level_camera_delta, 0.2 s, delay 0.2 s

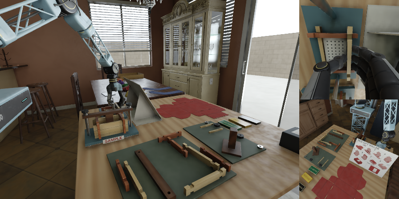R -263 363 1092, 5 100 2, 93 -5 36, 7, tips 0 -16 176, 30 14 178, 0 14 178, -30 16 178. Base. Camera 439, -1 29 96, 100 4 0

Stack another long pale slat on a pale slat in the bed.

R500507500500500500493t500508497i500496498m500495498r500496498 B500500500
